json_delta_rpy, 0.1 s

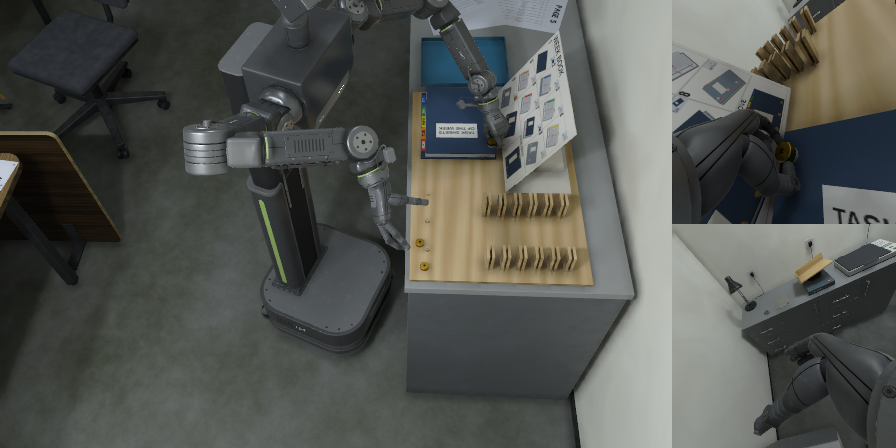R 496 -344 516, 83 20 -53, -4 -91 -41, 81, tips 13 -10 103, 18 89 104, 3 90 105, -11 90 102, -24 88 86. L 487 334 46, 1 -1 -100, -81 58 -2, 14, tips 13 -21 91, 14 -58 92, 6 -37 54, -8 -33 48, -18 -33 43. Base. Camera 765 -1049 1624, -31 48 -82, 89 44 -8

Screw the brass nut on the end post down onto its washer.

{"left": {"middle": {"middle_x": 0.0, "middle_y": 0.0, "middle_z": 1.0}, "ring": {"ring_x": 0.0, "ring_y": 0.0, "ring_z": 1.5}, "little": {"little_x": -0.1, "little_y": 0.0, "little_z": 1.0}}}
